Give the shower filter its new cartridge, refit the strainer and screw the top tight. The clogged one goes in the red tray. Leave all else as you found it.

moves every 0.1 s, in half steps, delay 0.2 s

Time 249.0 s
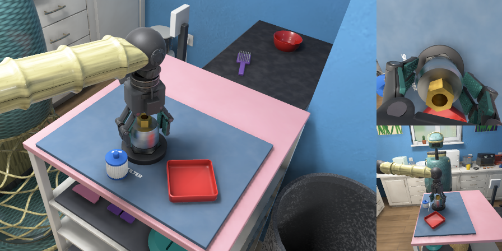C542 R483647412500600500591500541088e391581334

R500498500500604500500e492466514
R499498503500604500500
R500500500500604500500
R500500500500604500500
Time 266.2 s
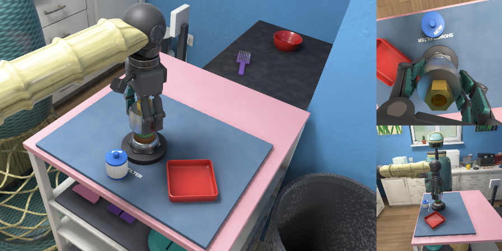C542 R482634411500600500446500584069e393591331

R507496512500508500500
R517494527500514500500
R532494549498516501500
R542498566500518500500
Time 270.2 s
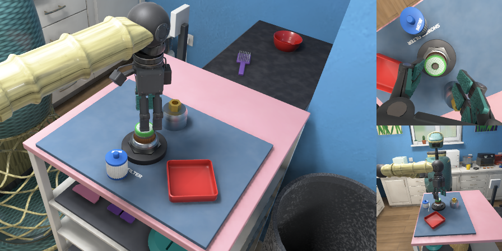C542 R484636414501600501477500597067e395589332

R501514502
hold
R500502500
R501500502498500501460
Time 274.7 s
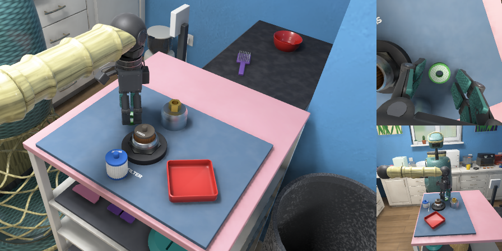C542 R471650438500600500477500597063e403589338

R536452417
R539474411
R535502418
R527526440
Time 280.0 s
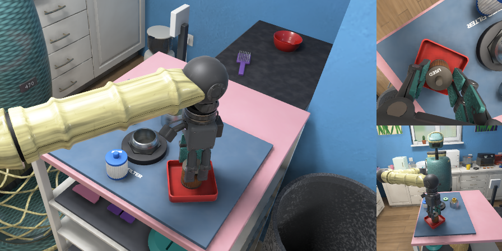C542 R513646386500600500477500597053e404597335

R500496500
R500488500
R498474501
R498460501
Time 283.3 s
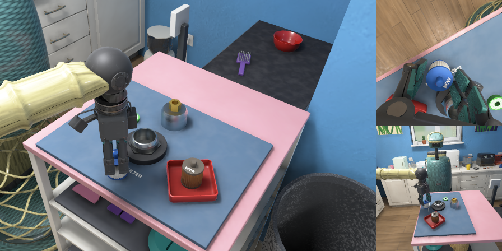C542 R469647390500600500477500597049e371598319

R500500500500500500490
R500498500500500500490
R501488502
R501472502
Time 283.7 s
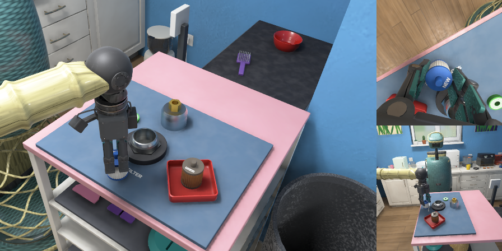C542 R469647390500600500477500597048e371598319

R500452500e503486505
R500440500
R501448502
R499466503
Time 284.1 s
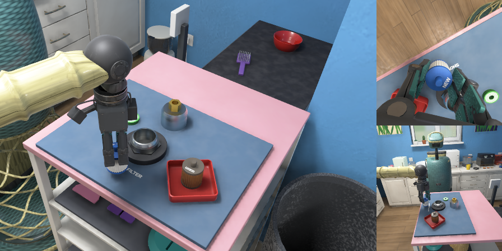C542 R469639390500600500477500597048e371596319

R500482500
R500494500
hold
hold
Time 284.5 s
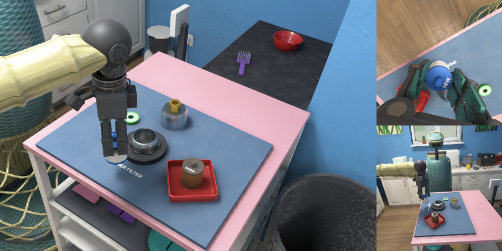C542 R469633390500600500477500597048e371592320

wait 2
R509496515
R522492533
R539490561
R550490579
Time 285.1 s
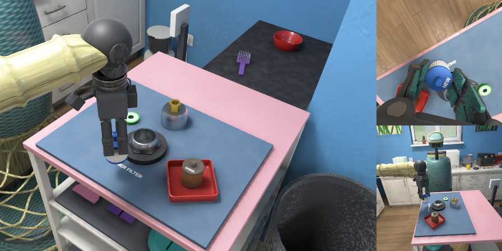C542 R469633391500600501477500597048e372592321

R554494582
R546500573e572492538
R528510542
R507518512
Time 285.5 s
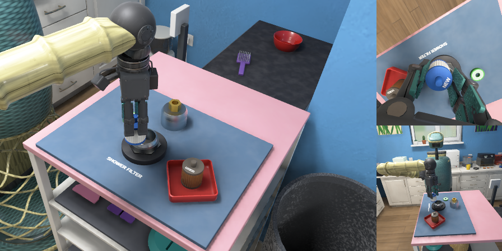C542 R479631406499600500477500597048e387587329

hold
hold
R501498502
R501500502
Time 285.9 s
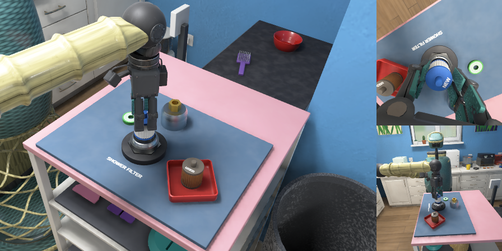C542 R482634411500600500477500597048e393588331

hold
R499500503
R499502503
R499506503
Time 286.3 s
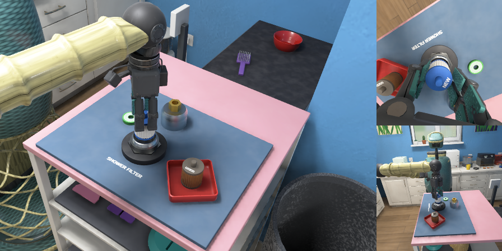C542 R482634411500600500477500597048e393588331

R500508500
R500510500
R500510500
R500510500
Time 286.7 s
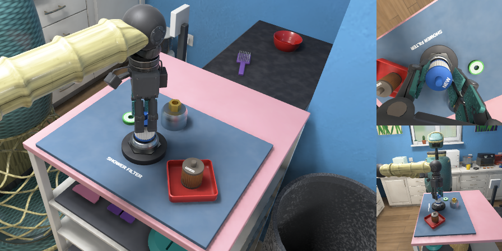C542 R482635412500600500477500597048e393588331

R501510502
R501510502
R500510500
R500510500
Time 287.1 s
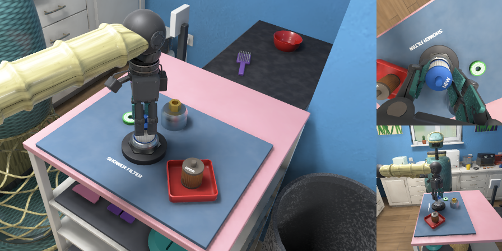C542 R482638412500600500477500597048e393589331

R500508500
R499508503
R499510503
R500510500
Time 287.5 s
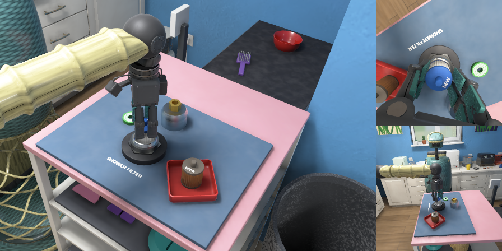C542 R482640412500600500477500597048e393590331

R500510500
R498508501
R498508501
R500510500
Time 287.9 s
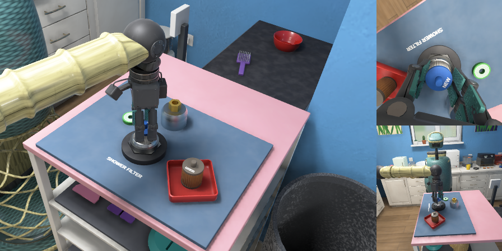C542 R482643412500600500477500597048e393592330

R500510500
hold
R501500502
hold
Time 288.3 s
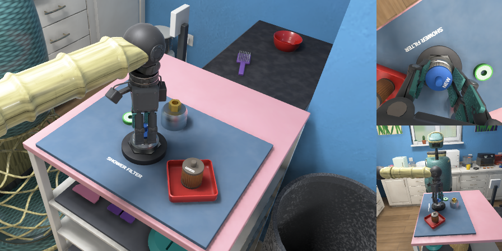C542 R482645412500600500477500597048e393592330

hold
R500500500500500500520
hold
hold
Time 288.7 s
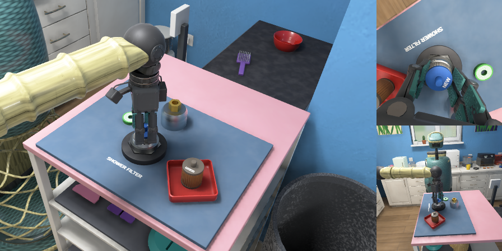C542 R482645412500600500477500597048e394593330

hold
R500498500
R500490500
R498480501
R499466503
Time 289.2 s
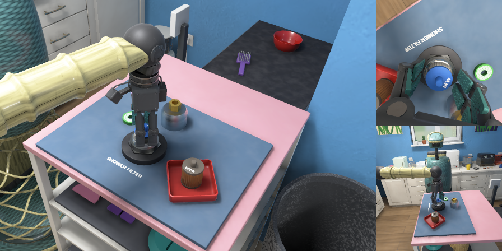C542 R482645412500600500477500597068e394593330

R499456505
R492460521
R484472540
R475486562
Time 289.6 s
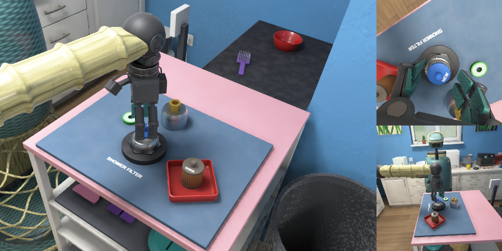C542 R482638412500600500477500597068e393589331

R467500576
R466518579
R468534575
R473550560e532514514
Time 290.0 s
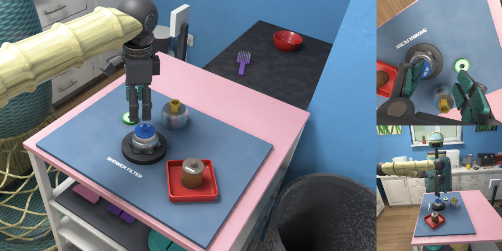C542 R477635424500600500477500597068e396585335

R482558544e529524508
R491550524
R496534509
R498516504
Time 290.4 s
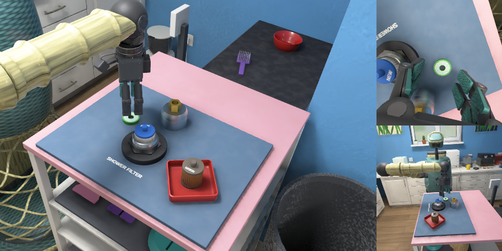C542 R471645437500600500477500597068e402586338

R498504501
hold
hold
R502520499
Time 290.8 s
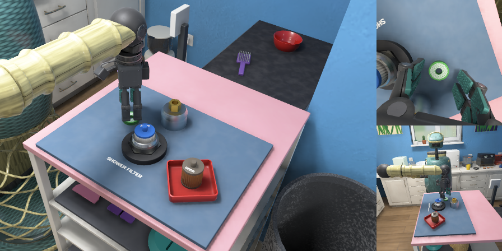C542 R470649439500600500477500597068e403588338

R502538499
R500536500
R500520500
R500508500
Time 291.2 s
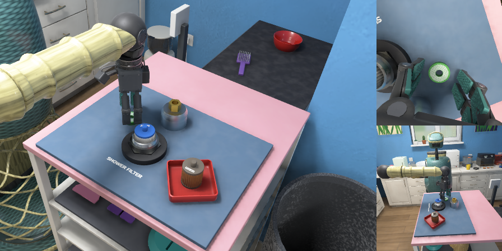C542 R470653438500600500477500597068e404590338

hold
hold
R501500502500500500460
R501500502500500500460
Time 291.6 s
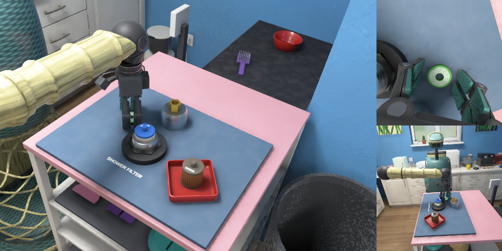C542 R470656438500600500477500597068e404591337

R500500500500500500460
R498500501500500500460
R498498501500500500490
R500486500500500500490
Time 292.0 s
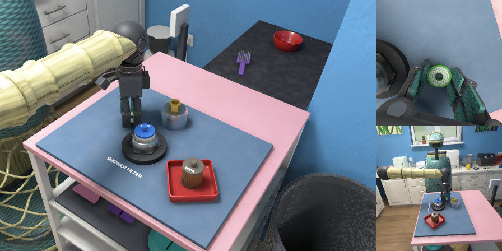C542 R471656438500600500477500597044e405591337

R500472500500500500490
R501454502
R501442502
R500450500
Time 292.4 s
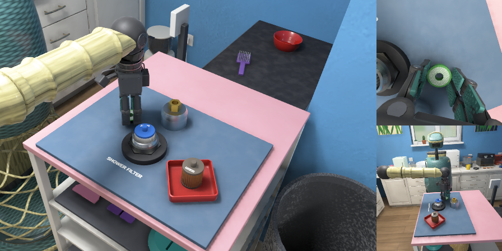C542 R470653438500600500477500597044e404590337

R500466500
R500484500
hold
hold
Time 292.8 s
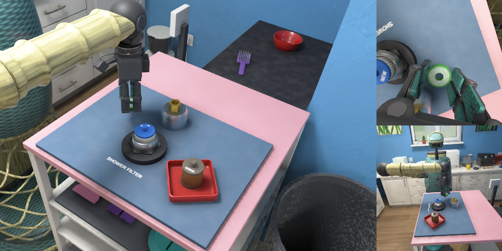C542 R470644438500600500477500597044e402585339

R505488490
R512476474
R523466449
R533462426e471506480
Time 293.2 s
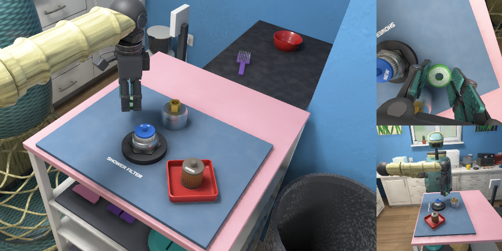C542 R471642438500600500477500597044e402584338

R538468412e469510476
R539482411e475516478
R530498430
R521508454497502499500
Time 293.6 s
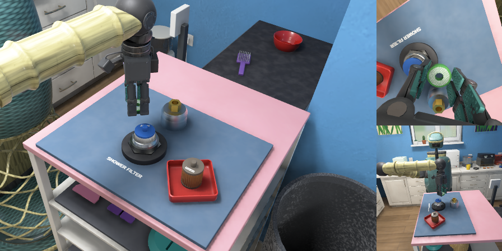C542 R478634423500600501477499597044e396585334

R510508478
R502506496
hold
R501502502
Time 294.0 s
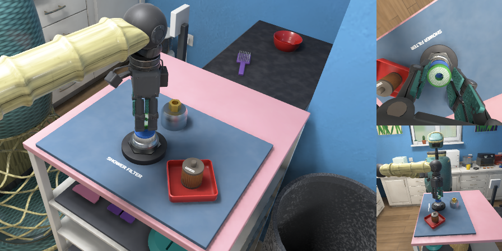C542 R483635412500600500478500598044e393588331

hold
hold
R498500501
hold
R497502502
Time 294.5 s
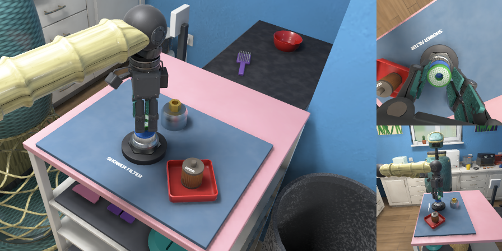C542 R483635412500600500478500598044e393588331

R499506503
R501510502
R500510500
R500510500
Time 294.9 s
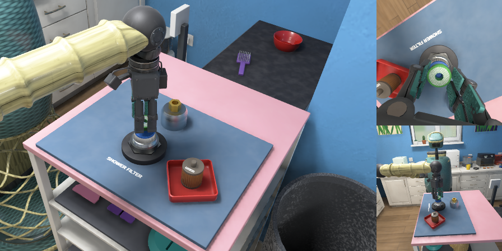C542 R482636412500600500478500598044e393589331

R500510500
R501512502
R501510502
R498508501
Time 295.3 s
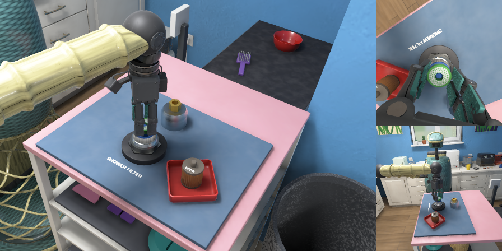C542 R482639412500600500478500598044e393589331

R498506501
hold
hold
R501500502500500500519
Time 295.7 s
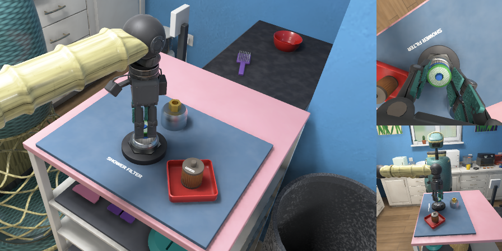C542 R482640412500600500478500598044e393590331

hold
hold
hold
R500498500
R500488500
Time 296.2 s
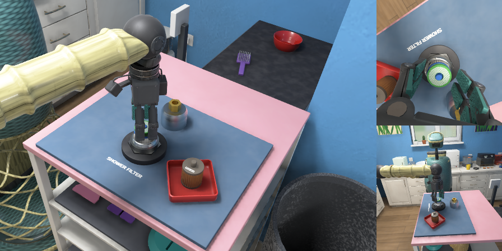C542 R482640412500600500478500598064e393590331

R502478503
R516476526
R532480549500500500530
R549488569
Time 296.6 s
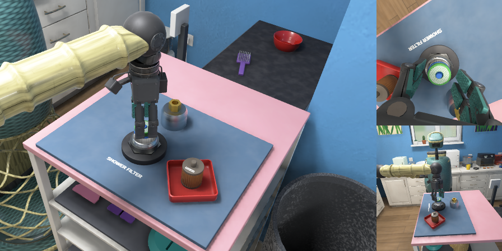C542 R483638412500600500478500598064e393589331

R555496579
R554504582
R551510577
R539516556
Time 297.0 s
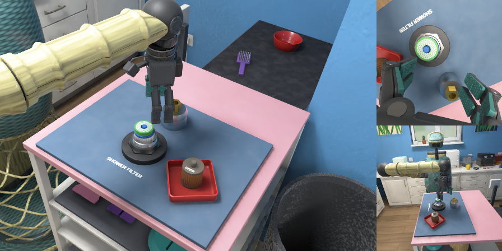C542 R492635426500600500478500598094e406585341

R521518531
R507510512
R502502503
hold
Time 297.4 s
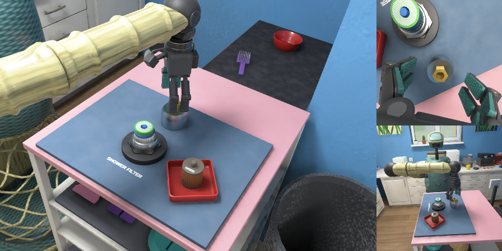C542 R500638438499600500478500598094e417585351

hold
R500514500
R500530500
R500552500
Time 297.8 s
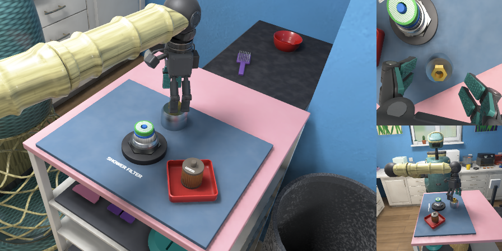C542 R500639439500600500478500598094e418585351

R500566500e508538490
R500560500
R500542500
R498522501
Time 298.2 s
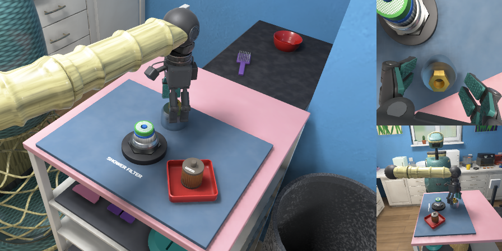C542 R500649439500600500478500598094e419591350

R498510501
R500504500
hold
R500500500500500500460
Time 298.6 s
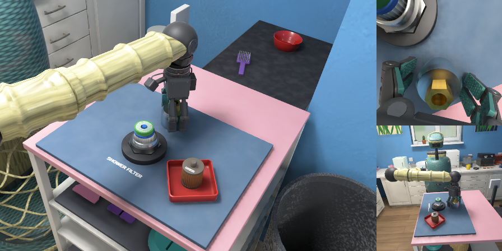C542 R500655439500600500478500598094e420594349

R500500500500500500460
R500500500500500500460
R500500500500500500460
R501500502500498500490
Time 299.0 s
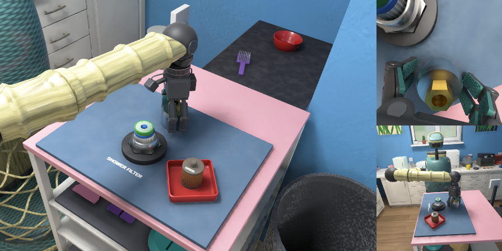C542 R500656439500600500478500598090e420594349

R501500502500500500490
R498498501500500500490
R498488501
R500474500
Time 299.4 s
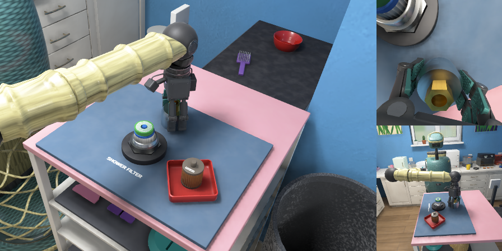C542 R500656439500600500477500597069e420594349

R501452502
R501438502
R500446500
R500466500
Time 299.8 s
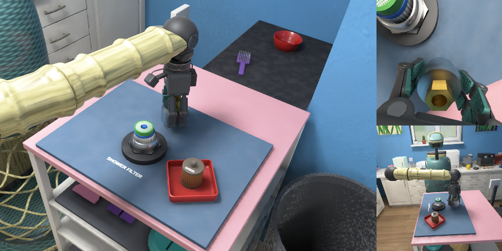C542 R500650439500600500477500597069e419591349

R500484500
hold
hold
hold
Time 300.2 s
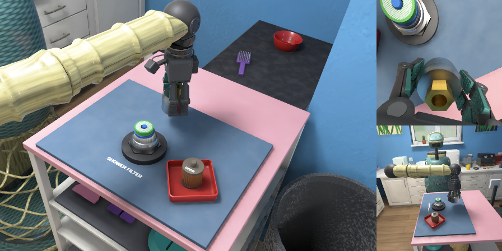C542 R500642439500600500478500597069e418587350

R492488491500490500500
R484474477500480500500
R469464453500478500500
R457462433500478500500
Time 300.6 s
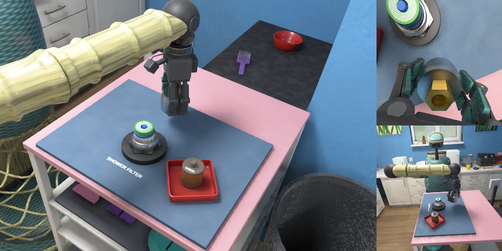C542 R500641438500600500474500597069e417587350

R447468420500478500500
R443478418500478500500
R450494425499478503500
R461510439499480503500
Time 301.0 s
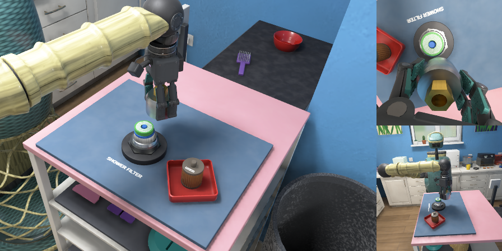C542 R491634425501600500458500591069e405587340

R478536467499486503500e473532472
R492552491
R501544502
R501522502
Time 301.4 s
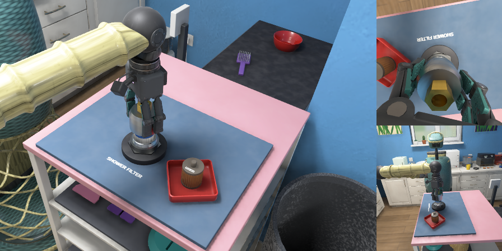C542 R482638411500600500445500584069e394592330

hold
R500500500
hold
hold
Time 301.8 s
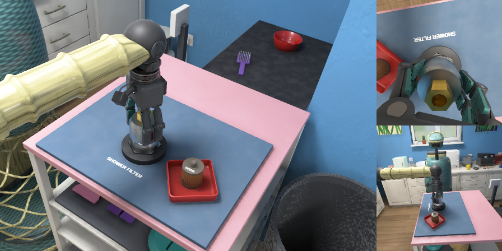C542 R483643411500600500445500584069e394595330

hold
R499500503
hold
R499504503
R499506503
R498508501
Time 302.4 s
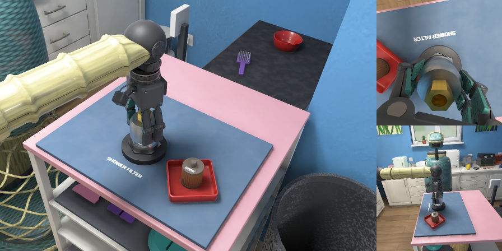C542 R483643412500600500445500584069e395595330

R500508500
R500506500
R501506502
hold
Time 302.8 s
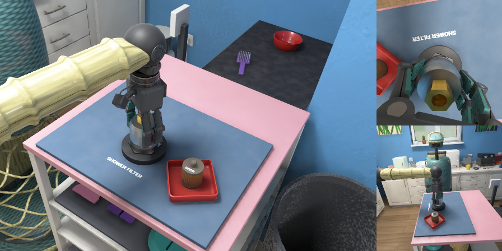C542 R483645412500600500445500584069e395596329

hold
hold
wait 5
R500498500500544500500
R500498500500588500500
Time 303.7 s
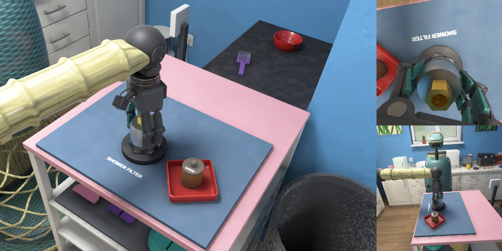C542 R483646412500600500445500584069e395596329

R500500500500604500500
R500500500500604500500
R499500498500604500500e492474507
R501500497500604500500
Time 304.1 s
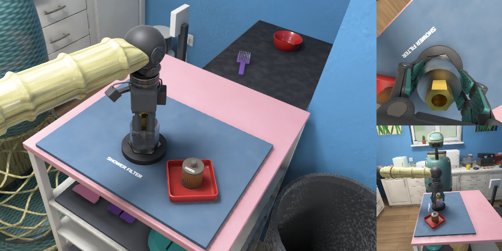C542 R483646412500600500505500600069e393591330

R501500497500604500500
R499500498500604500500
R499500498498604501500
R499500498498604501500e495470510
